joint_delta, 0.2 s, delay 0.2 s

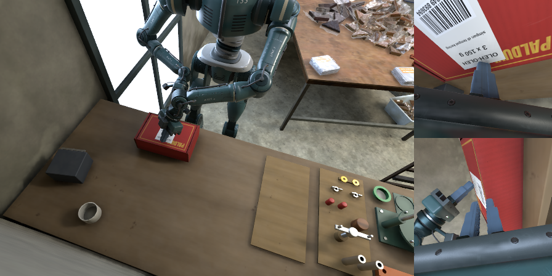R joints 1 40 -63 117 -59 -58 1, 388 -124 91, 96 12 -26, -26 -2 -96, 12. L joints 65 1 -86 65 51 -60 32, 548 -101 93, 36 -25 -90, 60 80 2, 0. Torso joints 484. Base. Camera 997 198 878, -55 -13 -83, -32 94 6

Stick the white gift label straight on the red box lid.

R532556491474555607521500 L498500499503498498504500 B500500500
